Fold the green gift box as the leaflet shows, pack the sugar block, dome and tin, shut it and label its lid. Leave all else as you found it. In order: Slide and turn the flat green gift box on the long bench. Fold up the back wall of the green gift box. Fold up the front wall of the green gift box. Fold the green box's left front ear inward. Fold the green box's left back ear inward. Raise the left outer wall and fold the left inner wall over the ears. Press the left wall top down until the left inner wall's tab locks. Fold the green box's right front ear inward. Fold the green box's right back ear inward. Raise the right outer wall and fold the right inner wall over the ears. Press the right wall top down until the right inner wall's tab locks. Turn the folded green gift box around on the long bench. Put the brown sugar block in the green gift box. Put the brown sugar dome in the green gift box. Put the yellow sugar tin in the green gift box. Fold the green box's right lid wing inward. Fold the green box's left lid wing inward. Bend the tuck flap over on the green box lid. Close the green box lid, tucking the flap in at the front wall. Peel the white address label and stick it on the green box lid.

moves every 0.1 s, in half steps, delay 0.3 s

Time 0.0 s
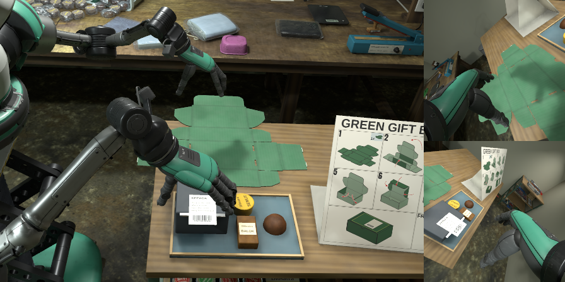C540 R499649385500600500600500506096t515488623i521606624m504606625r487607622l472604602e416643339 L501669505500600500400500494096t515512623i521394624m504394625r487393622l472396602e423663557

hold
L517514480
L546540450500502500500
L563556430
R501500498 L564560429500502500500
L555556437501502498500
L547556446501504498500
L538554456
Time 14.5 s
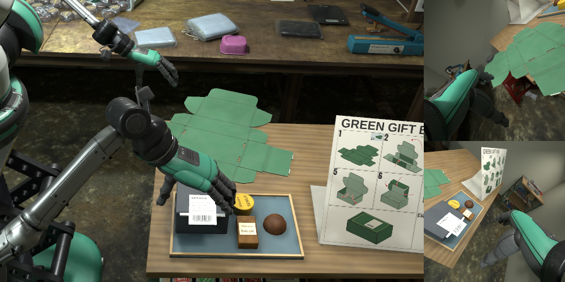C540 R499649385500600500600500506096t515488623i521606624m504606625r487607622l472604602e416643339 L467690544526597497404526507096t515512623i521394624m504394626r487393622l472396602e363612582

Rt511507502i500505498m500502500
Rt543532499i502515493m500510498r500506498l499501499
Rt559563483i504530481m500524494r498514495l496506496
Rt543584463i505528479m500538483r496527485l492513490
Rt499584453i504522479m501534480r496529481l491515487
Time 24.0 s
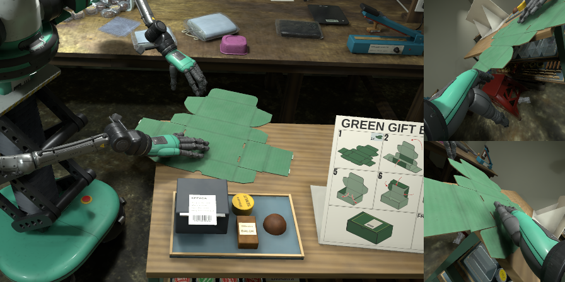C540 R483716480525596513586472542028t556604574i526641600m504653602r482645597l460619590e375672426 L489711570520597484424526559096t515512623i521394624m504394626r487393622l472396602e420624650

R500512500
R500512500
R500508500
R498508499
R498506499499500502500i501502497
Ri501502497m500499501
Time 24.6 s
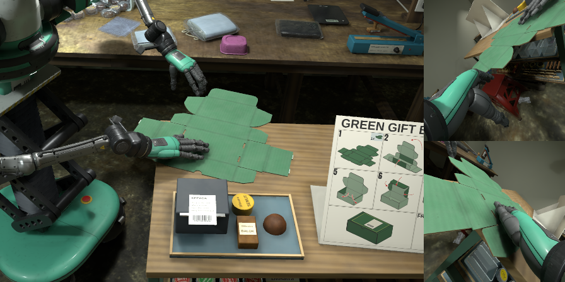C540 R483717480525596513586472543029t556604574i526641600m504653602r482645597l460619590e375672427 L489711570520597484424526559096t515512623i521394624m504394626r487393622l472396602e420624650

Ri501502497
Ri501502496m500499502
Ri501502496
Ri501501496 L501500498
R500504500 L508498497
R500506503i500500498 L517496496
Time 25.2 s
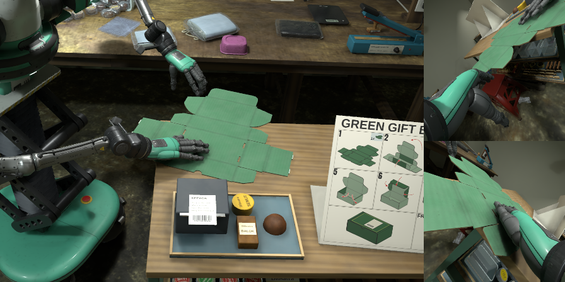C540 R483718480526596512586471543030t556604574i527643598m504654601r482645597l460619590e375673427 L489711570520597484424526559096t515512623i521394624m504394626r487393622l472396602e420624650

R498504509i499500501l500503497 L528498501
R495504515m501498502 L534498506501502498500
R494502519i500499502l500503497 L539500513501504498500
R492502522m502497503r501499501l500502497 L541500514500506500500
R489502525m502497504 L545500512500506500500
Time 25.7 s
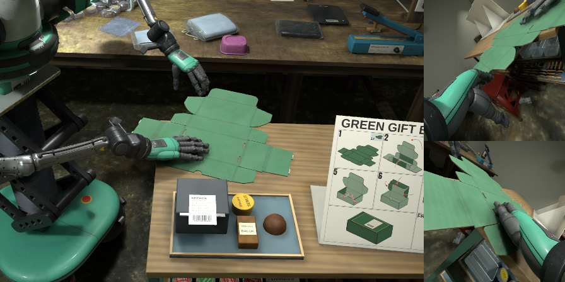C540 R483719480526596512586471542031t556604574i527644595m503655600r482645597l460620589e375673427 L492710570520597484424526559096t515512623i521394624m504394626r487393622l472396602e422625650

R489502525m502496504r501499501 L550498509500506500500
R490502526m503496505r501499502 L553498506500506500500
R490502526i500499501 L554498502498506499500
R489504528 L554498502498506499500
R489504528i500499501r500499501 L555498500500506500500m500499499
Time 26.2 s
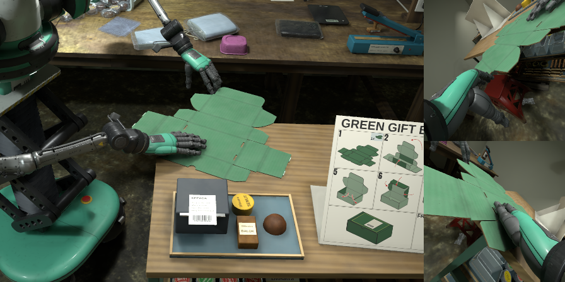C540 R481718486526596512586471542031t556604574i527644596m503655600r482645597l461621587e374675428 L503710573520597484427525563096t515512623i521394624m504394626r487394622l472396602e426627648

R489504525r501500500 L551498496500508500500
R490504523m503496504 L549498492500508497500
R490504521i500499502r500500501 L545498488500506497500
R491504519m503496505 L542500486501506498500
R491504519i500499501m503495505r499500500 L537500485500506500500
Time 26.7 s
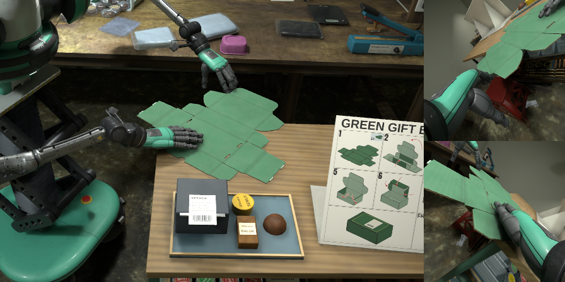C540 R479718492526596512586471542030t556604574i527643596m504654601r482645597l461621588e374678430 L517710573518597482430525567096t515512623i521394624m504394625r487393622l472396602e428642646

R493504518i500499501r500497503 L534500485500504500500
R493504515m503496504r500500499 L529500485500504500500m500499500
R494504510m503496505 L525500487501504498500
Rm502496505 L514500491
R497506503i500500499r501501497
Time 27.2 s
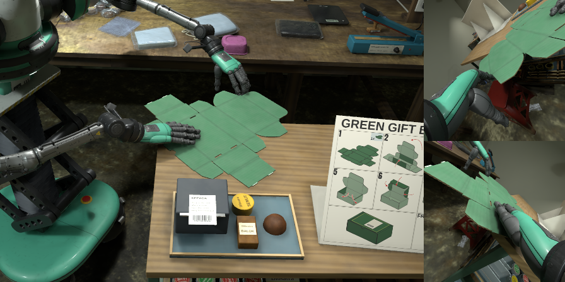C540 R477718497527596513586471542030t556604574i527643597m504653602r482644599l461621588e374680432 L527710570518597481434526570096t515512623i521395624m504394625r487393622l472396602e432658639

Rm501496504r501501497
Rr501501496
Ri500501500 L504500501i501499500
R496506502r501500496 L515498507500502500500
R492504503r500500499 L526498512i500498499
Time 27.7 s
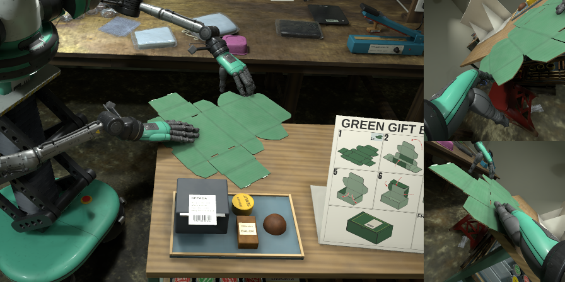C540 R476718498527596513586470542029t556604574i527643597m505653602r482644599l461621587e374680433 L531710568518597481435526572096t515512623i521395624m504393625r487393622l472396602e435661635

R489504504r499501500 L530498502500504500500i500499500
R488504505r499502500 L526500485500504500500
R486504507r500500501 L522500474500504500500
R483504507r500499503 L523500470500504500500
R483504507m501495506r500499502 L523500467500504500500
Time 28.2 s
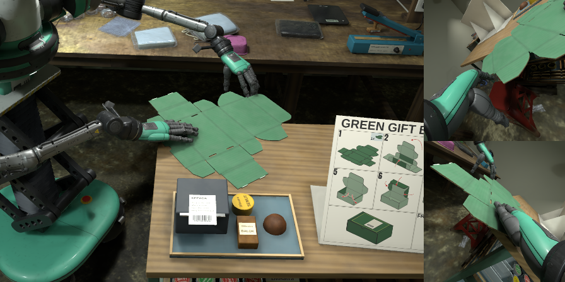C540 R475718499526596512586471542030t556604574i527644596m505654601r483645595l461622587e373680432 L535710569517597481436526573096t515512623i521395625m504393625r487393622l472396602e437663632

R483504507 L525500466500504500500m500500501
R485504508m501494506r500501499l499502497 L523500464500506500500
R483504507r500501499 L520500462
R483504507m502495506 L518498460500504500500
R483504507r500502497 L518498460501504498500m500500499
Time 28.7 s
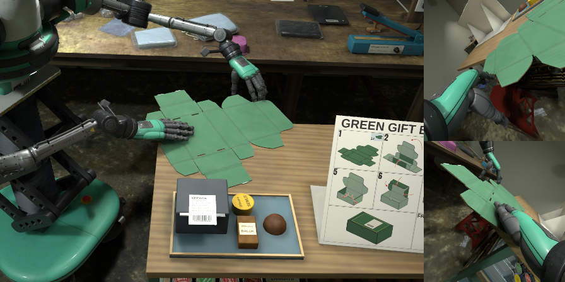C540 R472718500527596512586471542030t556604574i527644597m504654602r482644598l461622587e371681432 L541710561516597480439526575096t515512623i521394624m504394625r487393622l472396602e443667623

R485504508r500502498 L516500461500506500500
R486504507m503496504 L513500461500506500500
R488504505m503495505 L512500462i499499500
R488504505m502496504r500499500 L509500465498504499500
R489504504m502494506r500499501 L506498471
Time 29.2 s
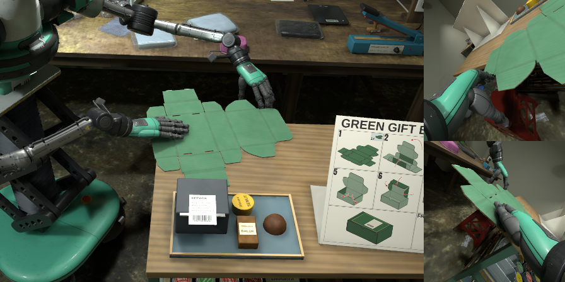C540 R468718502526596512586471542030t556604574i527644597m504654602r482646597l460621587e369682432 L546710551515597479443526578096t515512623i521395624m504394625r487393622l472396602e449668612

R492504503r500498502 L505498476500502500500i500499500
hold
Rr500499501 L501500496
Rm501494506
L500500500i501499500
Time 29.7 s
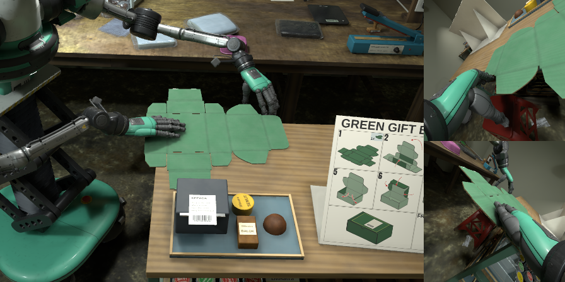C540 R466718503526596513586471542030t556604574i527644597m505654601r482646596l460621587e367683432 L548710542514597478446526580096t515512623i520395625m504393625r487393622l472396602e453668605

L500498503
Rm501494507 L499490520496498507500
Rm501493507 L494482540491494516500
Rm501494507 L493476547486490525500
R497506500 L490474545485490532500
R496512499 L486464541479486543500
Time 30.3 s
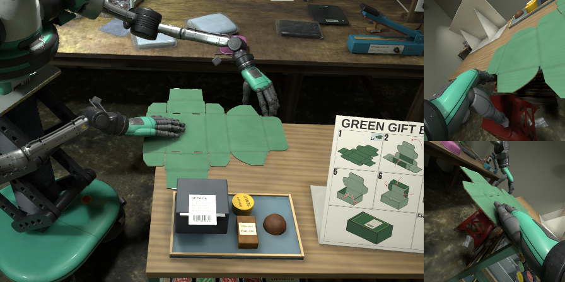C540 R466718503526596513586471542030t556604574i527644597m505653602r482645597l460621587e367683432 L548709544511597477444525579096t515512623i521395624m504393625r487393622l472396602e453668605

R494518498 L479458540475482553500
R494524498i500499501 L472452539471480557500
R494526498i500499501m501493508 L464450538470480559500
R497524495l500500499 L461450535472482560500e495482524
R501520490i500497503m502490510r500497503l500501498 L461454530473482559500
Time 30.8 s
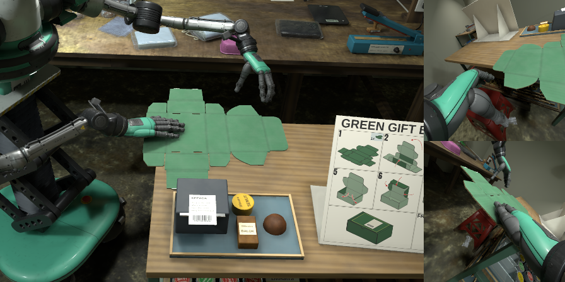C540 R465719503527595513585470542032t556604574i527645595m504655600r482646596l460622587e366683432 L543700555481589460427515567096t515512623i521395624m504393625r487393622l472396602e454663608

R505518488m502489511 L468460525473480559500
R506520487m501489511r500497504 L470470519472480560500
R506520487i499497504l499501497 L475480513470482559500
R506518484l498501497 L481488507471482557500
R506518487i498496505m498490511r498496505l498501496 L483492504473480559500
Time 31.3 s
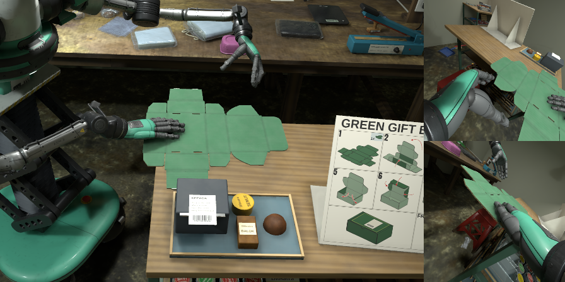C540 R466720503529595513584468543032t556604574i528645594m506656599r483646595l461622587e366683432 L532687562451557434415488552096t515512623i521395624m504393625r487393622l472396602e452660614

Ri497495505m497490511 L486494504472480560500
Ri497495505l500501498 L486496507470480559500
Ri497495505m496489512r497496504l501500501 L489498506471482557500
Rm496488512l501499503 L489500506473482559500
R501520490i497495505m496488513r498496504l500499501 L489502506472480560500e464522527
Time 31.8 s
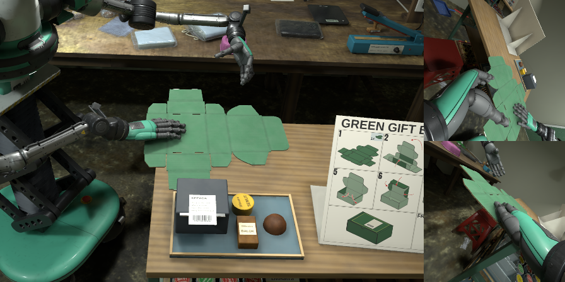C540 R467720502530594514584467543031t556604574i528645595m507655600r484646596l460623584e366682432 L526682564447509416422456545096t515512623i521395624m504393625r487393622l472396602e449664617

Ri497495506m496488513r498496505 L489504506470480559500e460522531
Rm495488512r498496505 L489504506471480557500e457524529
L490508505473480559500e454528526
Rm495489511 L492510506473480559500e449532519
Rm495488512r498496504 L490514505470482559500e445540511
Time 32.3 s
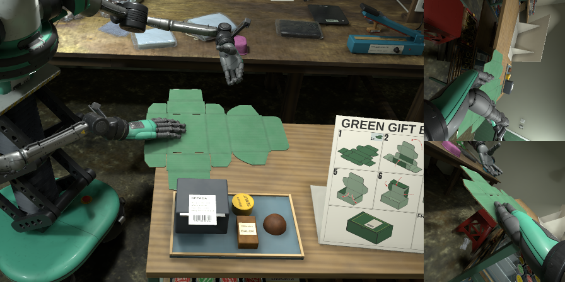C540 R467720502530594514584467544031t556604574i527644596m506655601r483645597l460622585e366682432 L524680565470463412444432548096t515512623i521395624m504393625r487393622l472396602e440671623

L492514503470480559500e441544504
Rm495487512 L492518503473480559500e439544500
Rr498497503 L490518505474482554500e442532503
Rr499496503 L495512503483488535500
L500504500
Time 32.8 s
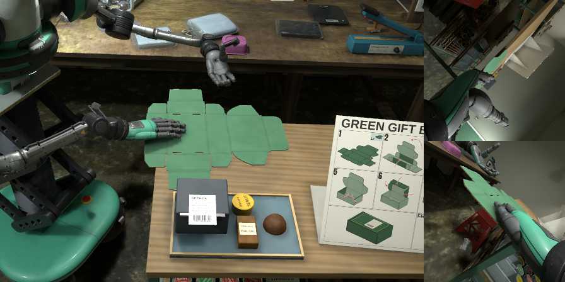C540 R467720502530594514583467544030t556604574i526644597m505654601r482645598l460622585e366682432 L522681568513437424473424559096t515512623i521395624m504393625r487393622l472396602e426680627

Rm495487512r499497503 L504502498499500502500
Rr499495505
hold
Rr499496505
Rr499496505
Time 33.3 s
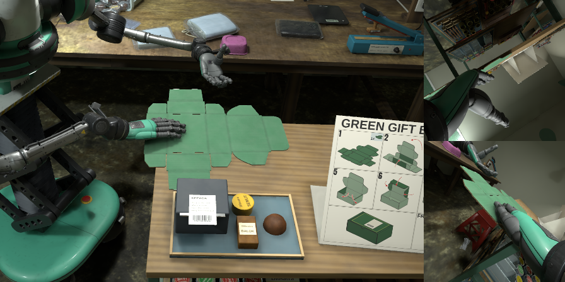C540 R467719502530594514583467544030t556604574i526643597m505654601r482644597l460622585e366682432 L522683569532434432485426565096t515512623i521395624m504393625r487393622l472396602e418684628

Rm494487513 L503502497
Ri499496505r499497503 L504502495
hold
Rr500497503
Ri499496504m494487512
Ri499496505
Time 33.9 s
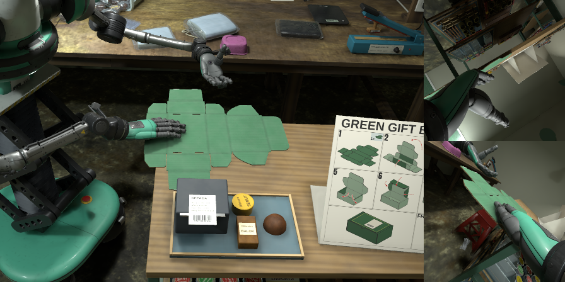C540 R467719502530594514583467544030t556604574i526643597m505654602r482644598l460622585e366682432 L522683569531434432485426565096t515512623i521395624m504393625r487393622l472396602e419684627

Ri499497504 Lt519490501l497494496
Rr500498503 Lt519482502l497495497
Rm494486513 Lt517467502l497495497
Lt511467500l498495496
Ri499496504r500497503 Lt509471498l498495496
Ri499497503r500496504 Lt508482497
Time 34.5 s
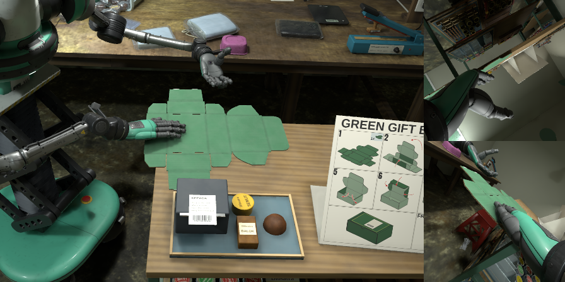C540 R467719502530594514583467544030t556604574i526644597m505654602r482645598l460622585e366682431 L522683569531434432485426565090t532499625i521395624m504393625r487393622l469391600e419684627

Rr500497503 Lt507491497l499496496
Rr500498502 Lt506496497
Ri499496503 Lt506499498
Lt505500498l499497497
Lt506500498
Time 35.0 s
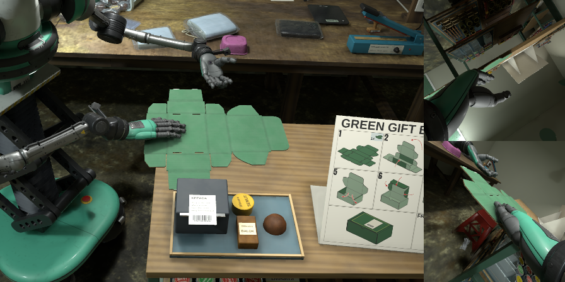C540 R467719502530594514583467544030t556604574i526644597m505654602r482645598l460622585e366682431 L522683569531434432485426565055t546464623i521395624m504393625r487393622l468387597e419684627

Ri499495505 Lt506499498
Ri500496505 Lt506499498
Rm493485513 Lt506498498i500497499l499497498
Ri500495505 Lt514481488i501488495m500492499r500497499
Ri499496505 Lt515458472i503473484m500475494r499488496l497496496
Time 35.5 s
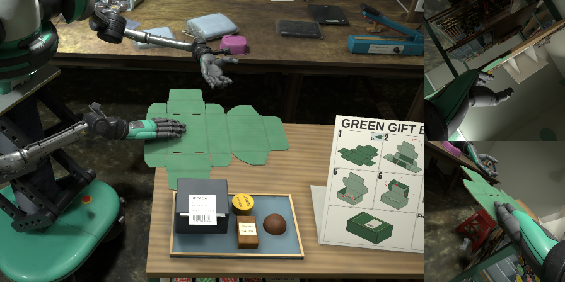C540 R467719502530594514583467544030t556604574i526643596m505654601r482645597l460622585e366682432 L522683569531434432485426565054t555463619i521395624m504393625r487393622l468387596e419684627

Lt503445461i505468477m500465487r497476488l496496496
Rm493485514 Lt486453466i504478482m500467481r496473484l495494493
Ri500496504 Lt481473483i502489489m500484488l496497496
Lt491491495i501496495m500490491r498490492l497498497
Lt494498501i501496495m500494494r499492492l498497496
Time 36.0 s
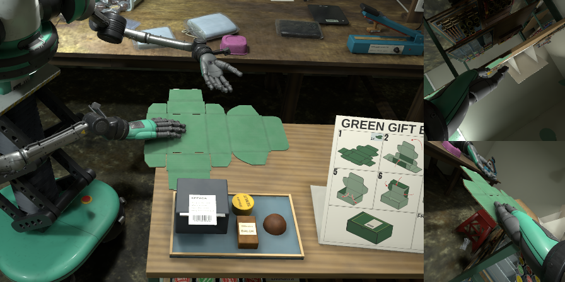C540 R467719502530594514583467544030t556604574i527643597m505653602r482645598l460622585e366682432 L522683569531434432485426565035t574414584i525365607m504362616r485374614l464382591e419684627

Lt496499500r499494493
Lt497499500i497511509m500509508r502513511l503504504
Lm500513512r503513511
Li496511509m500513512r503513511
Li498512507m500514510r502514509
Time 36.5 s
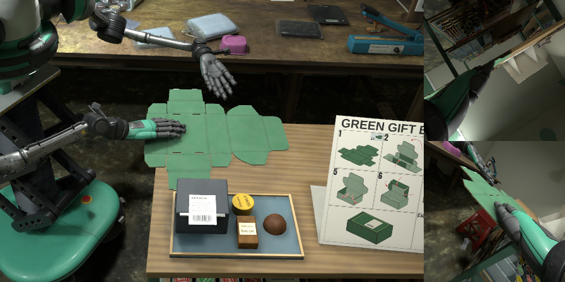C540 R467719502530594514583467544030t556604574i527643597m505654602r482645598l460622585e366682431 L522683569531434432485426565027t556396574i526362603m504347603r483357599l461381590e419684627

Rr500498502 Li499511506m500515510r502515508
Lm500513507r501515507
Li499506503m500510504r501511504
Rm492485514 Li499506503m500506502r500508503
Li499506503m500506502r500505501l499499499
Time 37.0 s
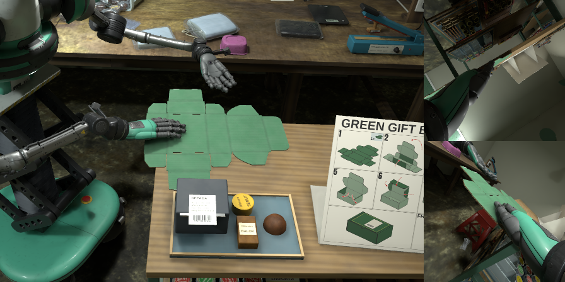C540 R467719502530594514583467544030t556604574i527643597m505654602r482645597l460622585e366682431 L522683569531434432485426565004t556396574i522384620m504371622r487383618l465387596e419684627

Li500506502m500506501
Rm492484514 Lm500505501
Lm500505500l500499499
Li500502501m500505500
R502522489 L506506487i500503501m500505500
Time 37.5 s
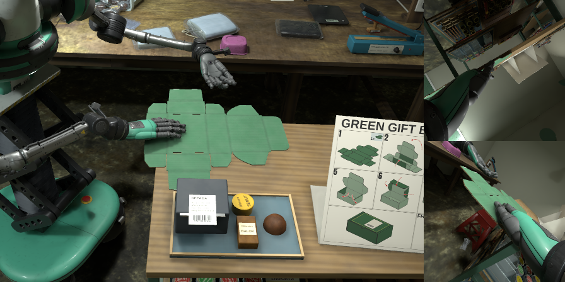C540 R467719502530594514583467544030t556604574i527643597m505654602r482645597l460622585e366682431 L522683569531434432485426565000t556396574i521394624m504383626r487393621l464387596e419684627

R503518487 L515518465i500502501m500505500
R503514484r500499502 L518528455i500499500m500505500
R506512484i500497504 L518532458
R506512484i500497504e515490495 L512536471502500501500i500498499
R505514485i500498503r501500500 L506544481
R502516486m494486512r500501499 L502550491
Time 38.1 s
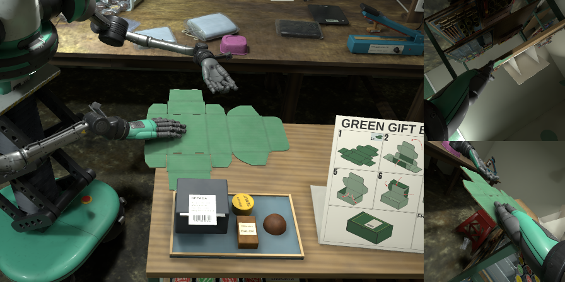C540 R467719501530594514584467544029t556604574i526643598m504653602r482644598l460622585e366682431 L524686563531434432485426565000t556396574i521396625m504392626r487393621l464388597e421686624

R502516486i501498502m494487512r500501498 L501550493i500497499
Ri501500500 L502540491
R502516489i502500500m495487512r500502498 L503524487
R501518493i502499502m495487512r500501499 L506510481
R498520496r500501498 L507504474
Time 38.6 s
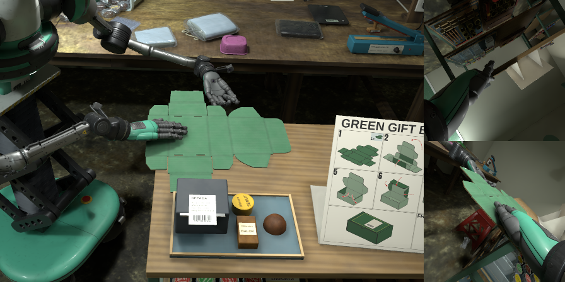C540 R468719500529595514584468544029t556604574i526642599m503652603r482645598l460622585e367680430 L525697558531434432485426565000t556396574i521398625m504393626r487393621l464388597e424689617

R496524499i501499502m495487512r500502497 L510502464
R493526502m496487512r500501499 L514500456
R492526501i501499501m497487512 L518500449
Ri502499501r500500499 L519498445
Ri502499501m499486514r501500499 L517498453
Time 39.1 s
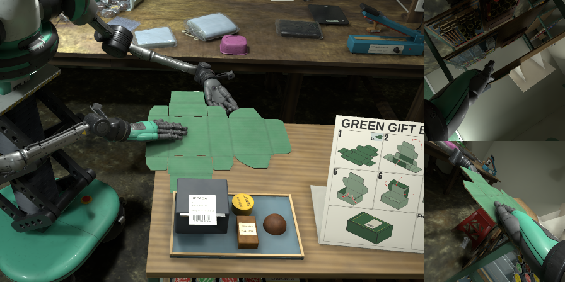C540 R468719499529595514584468543030t556604574i526643598m502653602r482645598l460622585e367681430 L527700553531434432485426565000t556396574i521396625m504393626r487393621l464388596e426690613

L508500475
Ri502498502m500485515r501499500
Ri502497503r501499500
Ri502496504m501485515r501499500
Ri501495504m501485515r501499499
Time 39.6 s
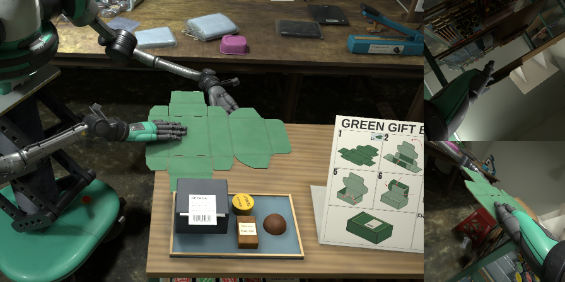C540 R467720500530594514584467543032t556604574i526645595m501655600r482646596l460622585e366681430 L530700541531434432485426565000t556396574i521396625m504393626r487393621l464387596e430691606

Ri501495505m502484515
Rr500500498 L502502501
Ri501497503m502484515r500501497 L500502503
Ri501497504m502483516r500499501
Rr500500502
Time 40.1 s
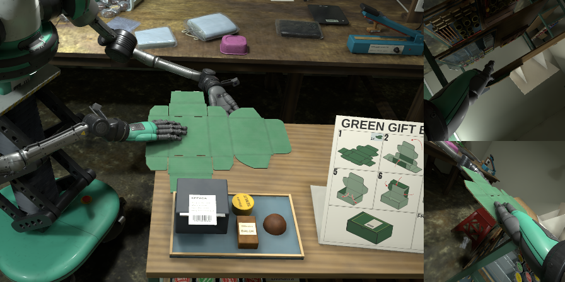C540 R467720500530594514585467542031t556604574i527644595m502655600r483646595l460622585e366682431 L530700542531434432485425565000t556396574i521396625m504393626r487393621l464387596e430691606

Rm503482516r500500502
Ri500495506m503482517r500499503 L501498498
L504492495
Rm503481517r500499502 L507484492501502498500
Ri499495506r500497503 L504474490503506487500
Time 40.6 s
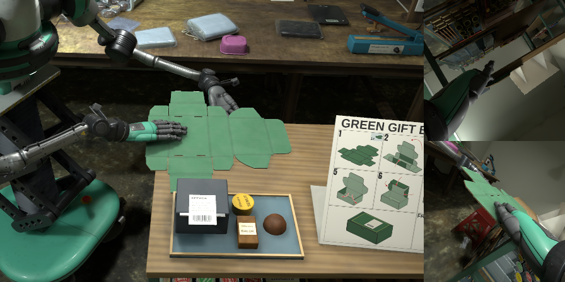C540 R467720500530594514585467542031t556604574i528644595m503655600r483647595l460622585e366682431 L530700542531434432485425565000t556396574i521396625m504393626r487393621l464387596e430691607

Rr500496504 L501468490507510474500
Rm504481517r500495505 L496466489508512467500m500501499
Ri499496504m504482516r499500499 L492468488507512464500
L489468485507514464500i500498499m499502499
R494526498m504483515r499501498 L485468484509514463500i500497499m498502501r501500501
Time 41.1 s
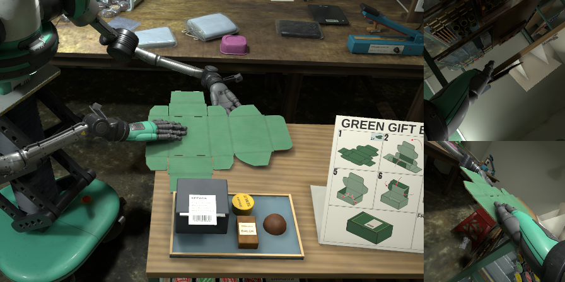C540 R468719500530594514585467542030t556604574i527643597m503653602r483644598l460622585e366682431 L530695540523433429481425564000t556396574i521396625m504393626r487393621l464387596e432689606

Rr499500498 L482470481506516463500i500496499m498503502
Rr499500497 L477474480506518463500i501495498m498503503r500502501
Ri499497503m505483515 L476478479506518463500i500499500m499504503r499503501e521484494
Rr500499499 L473480479506516463500i500501500m499505502r498504500
Ri498497503r500502496 L472484481506514463500m500505501
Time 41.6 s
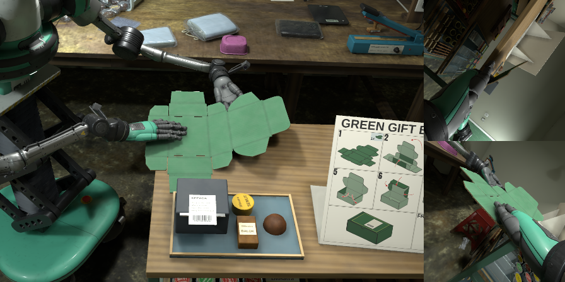C540 R468719500531594514584466542029t556604574i527643598m503653602r482644599l460622585e366682431 L526687537492437423464430561000t556396574i521394624m504393625r488392622l464387596e437686604

Rr500501501 L469488481506514463500m501504499r498502499
L468490482506512463500i500501501m501501498r499500499
L466492484506510463500i500502501m501498497r500497500
Ri498496504 L466494484509510463500i500501501m499497498r501497501
Rm505482516 L468496485510512461500i500499500m498499499r502500501
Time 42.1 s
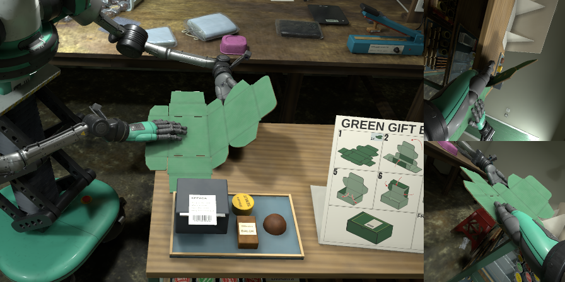C540 R468720500530594514584467542030t556604574i527643597m504654601r482646594l460622585e366682431 L518684532462450422450440563000t556396574i521394624m504395626r487395621l464387596e440684603

Ri498496505 L468498485512512462500m496501502r503501501
Rr501499501 L468502485513512464500i499501500m497504504r502502501
Ri497496505 L469502487513512464500i498502501m498507504r501503501
Ri497496504r501499501 L472504486513512464500i498505502m500508504r499504501
L472504486513512464500i499505502m501509503r497503500
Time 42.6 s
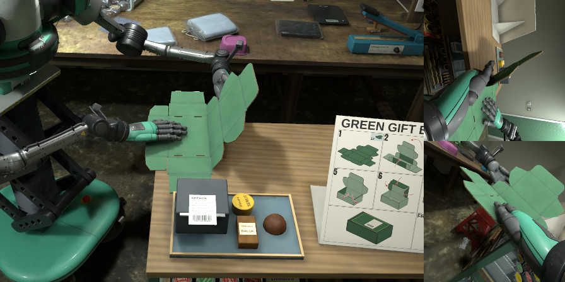C540 R468720500530594514585467542030t556604574i527643597m504654601r482646596l460622585e366682431 L510683529442473423437455563000t556396574i522393624m503391623r489392622l464387596e440684605

Rr500498502 L473506485513512464500i501500500m502507501r496500499
Rm506482517 L473506485512512465500i501497499m502503499r499498499
L475506483513512466500i501496499m501495496r501497499
L475506483513512466500m500494496
Rm506483516 L476506485512512465500m499492496
